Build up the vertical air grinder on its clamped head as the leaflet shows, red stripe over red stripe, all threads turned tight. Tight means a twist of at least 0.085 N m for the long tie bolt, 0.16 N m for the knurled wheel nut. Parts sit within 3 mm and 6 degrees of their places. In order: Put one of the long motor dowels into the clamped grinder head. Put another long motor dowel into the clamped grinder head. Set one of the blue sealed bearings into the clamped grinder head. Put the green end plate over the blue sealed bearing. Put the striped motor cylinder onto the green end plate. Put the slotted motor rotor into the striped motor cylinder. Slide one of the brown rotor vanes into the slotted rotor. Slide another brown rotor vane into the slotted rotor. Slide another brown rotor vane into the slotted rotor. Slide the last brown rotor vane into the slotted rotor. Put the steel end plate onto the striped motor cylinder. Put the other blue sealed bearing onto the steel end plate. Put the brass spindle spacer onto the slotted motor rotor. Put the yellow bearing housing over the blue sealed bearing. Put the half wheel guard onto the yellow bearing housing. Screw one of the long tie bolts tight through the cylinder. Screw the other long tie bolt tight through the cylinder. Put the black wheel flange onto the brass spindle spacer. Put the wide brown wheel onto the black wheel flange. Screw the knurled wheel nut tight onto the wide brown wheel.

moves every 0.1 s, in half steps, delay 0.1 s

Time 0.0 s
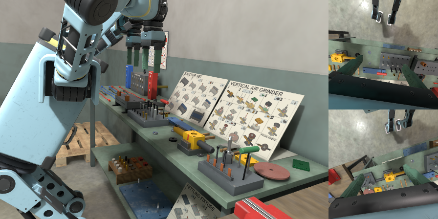C514 R488519470500600499461501592110e456474400 L463520548500600500462500592110e425486613

hold
L493504512
L483508534500498500500
L472512560500494500500
L462516580500492500500e445524563
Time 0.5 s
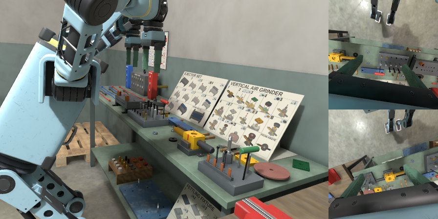C514 R488519470499600499461500592110e456474400 L460522553500600500461500592110e423487616

L457520589500492500500e433528567
L456520590500494500500e430534564
L456520590500494500500e429540559
L457520589501492503500e427542554
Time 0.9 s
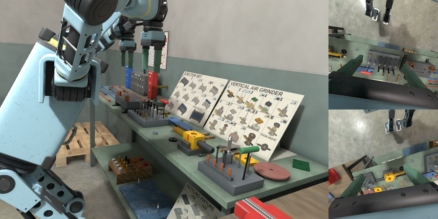C514 R488519470500600499461500592110e456474400 L451526572500600500456501590110e409494630

L456520590502492501500e423542547
L456520590502492501500e421546541
L456520590500492500500e419546534
L457522589500492500500e419548528
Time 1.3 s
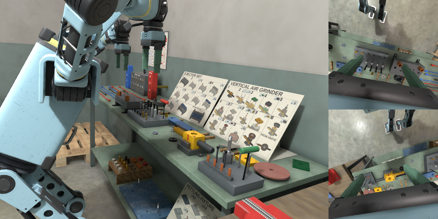C514 R488519470499600499461500592110e456474400 L442530592500600500450500587110e392503641

L457520589502492501500e422548522
L457520589501492503500e424546515
L460518586502494501500e424538509
L463518578502494501500e429528502
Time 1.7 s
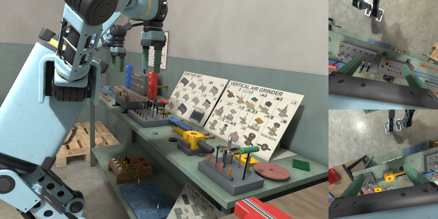C514 R488519470499600499461500592110e456474400 L433535612500600500445500584110e375514646

L472518558500494500500e448520498
L483522534e468520499
L495516515e485508499
L499508504e496500499
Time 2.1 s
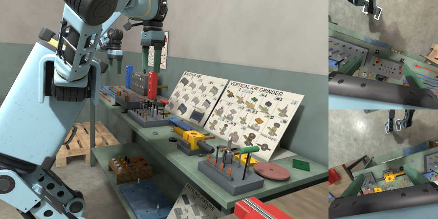C514 R488519470500600499461500592110e456474400 L427539623500600499443500582110e363519646

hold
L500500500
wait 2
R504500499501498498500
R508500501504496495500
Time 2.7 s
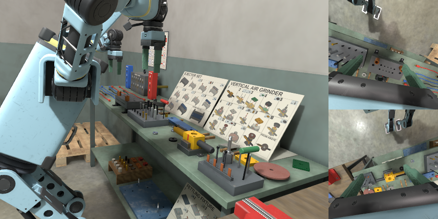C514 R488519470500600499461501592110e456474400 L427540623500600500443500582110e362520646

R513500500505494493500e492502493
R517500500506492489500e488500493
R522498499507490486500e487502489
R528498500509488482500e486504486
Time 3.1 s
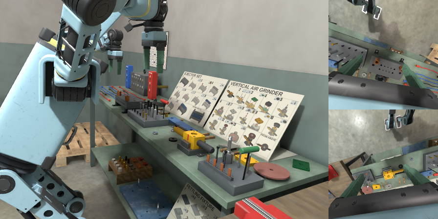C514 R490519470505600502457500590110e455474399 L427540623500600500443500582110e362520646

R532496499509484480500e484506486
R537494499509482476500e483508483
R541490498510480472500e482510480
R546486498510476467500e479512477
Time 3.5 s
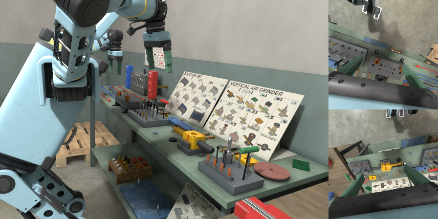C514 R497518470519598511447501585110e451475396 L427540623500600500443500582110e362520646

R548482496507472462500e477514477
R550476497506470460500e475514476
R548470496503468456500e475518474
R549466494501466451500e474522471
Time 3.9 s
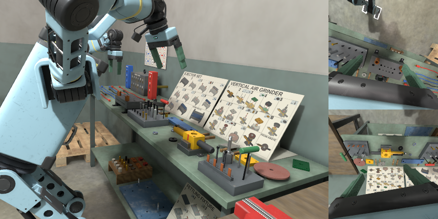C514 R508514469540589523432512573110e446478391 L427539623500600500443500582110e362520646

R546460496498464446500e472524471
R542454496495462443500e473526469
R537448497492460440500e475530470
R530444498488460434500e475534470
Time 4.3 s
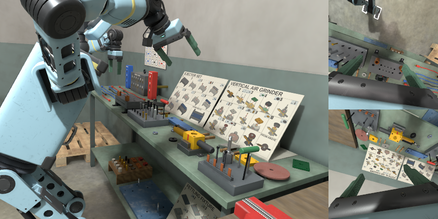C514 R518506468563568536425541552110e441483384 L427539623500600500443500582110e362520646

R522438499486460429500e476536472
R512434502481462425500e479540471
R501430503480464420500e482544472
R490428505479464418500e485546471
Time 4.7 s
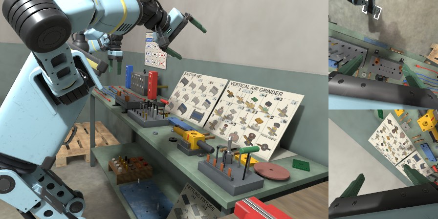C514 R523493468577536552446581525110e436491378 L427539623500600500443500582110e362520646

R479426505478468413500e491548473
R470428506480472410500e496552475
R460432505482474410500e504556478
R450440503485476414500e509558480
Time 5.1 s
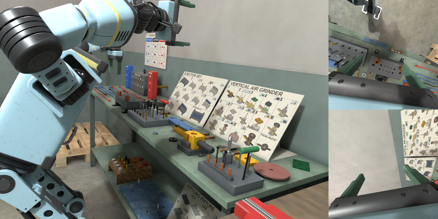C514 R519477469572496569504600503110e434502372 L427540623500600500443500582110e362520646

R445450503486478416500e517556483
R443466505488478421500e524554487
R442482507487478425500e529552491
R441496510486478427500e534548495
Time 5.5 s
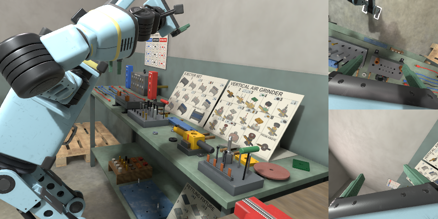C514 R508466469546466582562578498110e437513369 L427539623500600500443500582110e362520646

R441512515485478431500e537544499
R444528518484478434500e537536503
R448544521480478437500e538532506
R451558523475478440500e540528508
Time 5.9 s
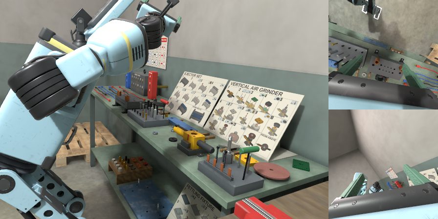C514 R495468472512460591593537504110e444522368 L427540623500600500443500582110e362520646

R456570522473476441500e542526509
R462584522470476442500e543522511
R469592521467476443500e543518511
R477598515465478445500e541512515
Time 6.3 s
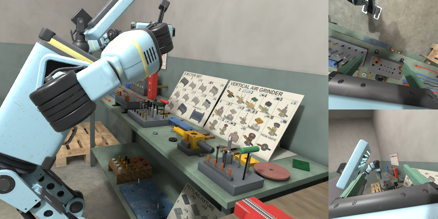C514 R485483477481481596598495518110e453528370 L427539623500600500443500582110e362520646

R487602512464478448500
R495604507462478452500
R504604499460478453500
R514600492457480454500e539498521
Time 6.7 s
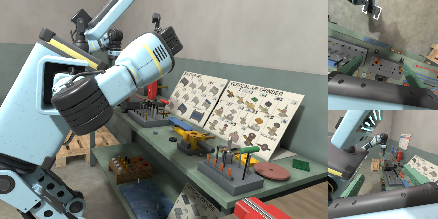C514 R482505480465517592585466539110e461530374 L427539623500600500443500582110e362520646

R521594484458482457500e535496521
R527588478457482461500e530488517 Le499498497
R533582474455484465500e527484519 Le501500498
R537572469455486465500e527484520
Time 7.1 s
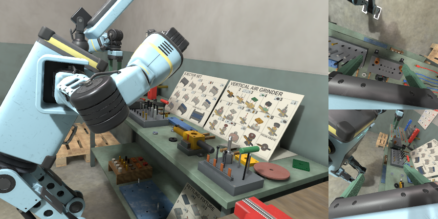C514 R486525477464555575565458563110e469529378 L427540623500600500443500582110e362519646

R540562466459488468500e523488519
R542550462460490470500e520486516
R542540460461492473500e518484515
R540532459462492475500e516482514
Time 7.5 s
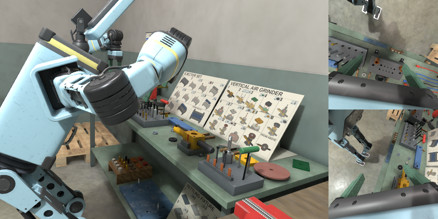C514 R494539469474583550549466580110e474526382 L427540623500600500443500582110e362520646

R538526461465494479500e512480513
R535518462468496482500
R532512465470498483500
R529506468473498486500
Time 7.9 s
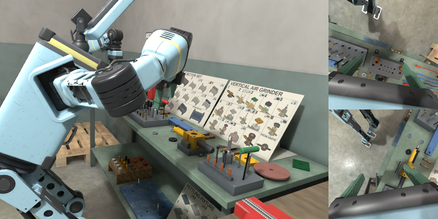C514 R503545461487596526541482589110e477522384 L427539623500600500443500582110e362519646

R526502471477498487500e507486509
R522500474481498489500e504484508
R518500479482500491500
R514498484486500493500
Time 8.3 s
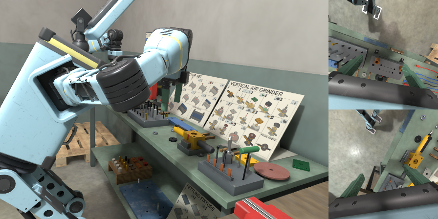C514 R508546454496600508538494592110e478520386 L427540623500600500443500582110e362520646

R510498489491500495500
R505500493494500498500
R501500496
hold
